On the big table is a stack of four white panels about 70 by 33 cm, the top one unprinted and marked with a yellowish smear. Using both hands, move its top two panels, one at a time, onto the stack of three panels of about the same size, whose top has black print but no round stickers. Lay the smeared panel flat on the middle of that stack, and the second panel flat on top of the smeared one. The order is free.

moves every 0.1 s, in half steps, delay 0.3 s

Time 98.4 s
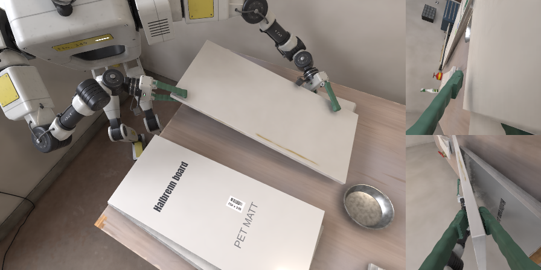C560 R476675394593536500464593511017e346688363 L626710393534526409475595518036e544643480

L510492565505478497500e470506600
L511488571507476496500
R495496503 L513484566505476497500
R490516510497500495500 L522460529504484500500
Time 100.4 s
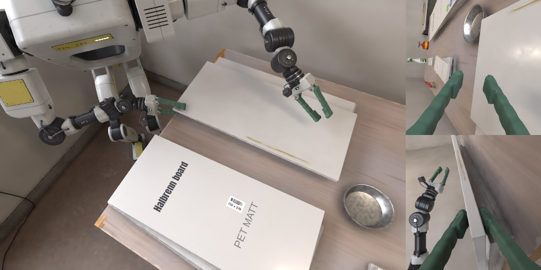C560 R470714408599515492485599501017e322718389 L603691373557550434458586528036e542636497

L420508441514496513540e507478408
Re500496491 L414512451517496518540
R496504500 L409516462521496523540
R473502501 L412514477522494524540
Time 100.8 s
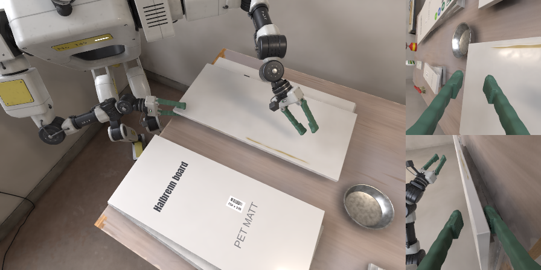C560 R470715408599514492486599500037e321718390 L587691358554558439451581533036e545631481

R446502504 L416516488523492526540
R433500507 L421518502525492525540
R435496506 L425518509525494525540
R444470501 L430520513526494527532e480466438
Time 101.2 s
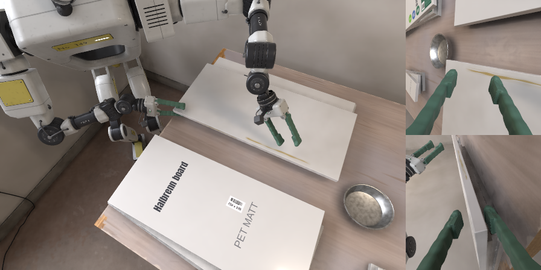C560 R469716408599515492485599500037e319718389 L570694350547571448441569541057e544626461

R451438497501500497507 L432522516526492527500e478460442
R452426478 L432520516525492525500e476458447
R446430459500500500500 L433520518523494526500e475458454
R438450440 L434518517523494526500e473460453
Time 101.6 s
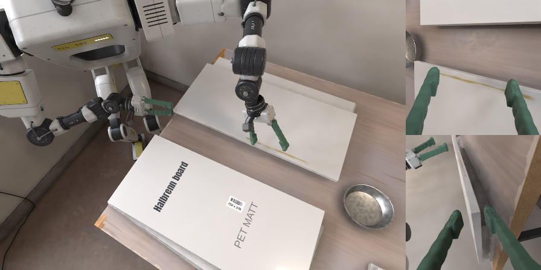C560 R453713409599515492485599500037e306719388 L551699351533588466426546548121e541619447

R433468427 L433518518523494526500e471462454
R431478423500498500500 L433518518525494525500e470470453
R433478427 L436516516522494524500e468472454
R457486453 L458510511514496517500
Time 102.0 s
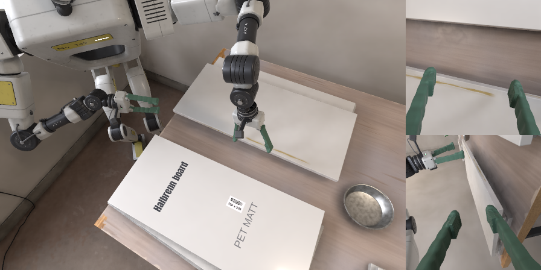C560 R441699401599515492485599501044e296711378 L536703355516597484416522550124e535610436

R486494483
hold
hold
R478506460 L499528503
